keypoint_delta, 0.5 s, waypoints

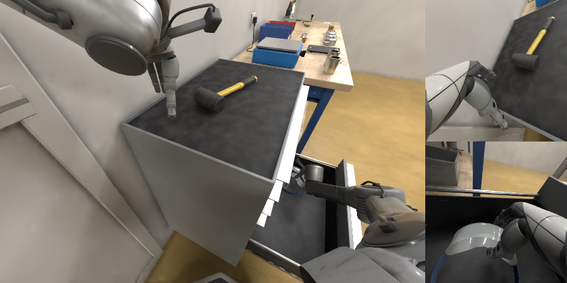R 535 843 601, -17 94 29, 87 0 50, 56, tips 13 14 134, 25 86 135, 6 86 135, -11 87 131. L -98 196 355, 0 100 0, 30 0 -95, 104, tips 9 10 133, 25 -112 135, 6 -113 135, -11 -113 131. Camera 904, 0 69 73, 100 0 0

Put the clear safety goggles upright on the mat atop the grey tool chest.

R499500500516500508488499492t502508500i500490500m500490500r500490500 L500499500
